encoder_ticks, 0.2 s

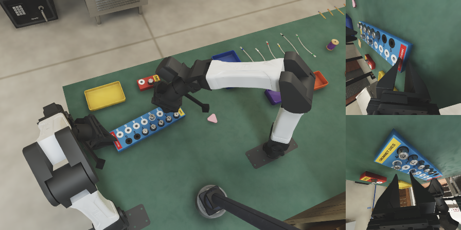R joints 43 14 105 31 82 -14, 351 -9 61, 26 44 -86, -86 50 0, 31. L joints -6 16 121 44 48 -1, 326 214 22, 6 -67 -74, -8 74 -67, 19. Camera -16 202 870, 37 -24 -90, -44 -90 6
2539,2210,3242,2404,2977,1884,31,1978,2225,3427,2549,2590,2040,19

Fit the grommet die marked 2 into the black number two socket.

2520,2220,3238,2409,2983,1882,31,1978,2225,3427,2549,2590,2040,18
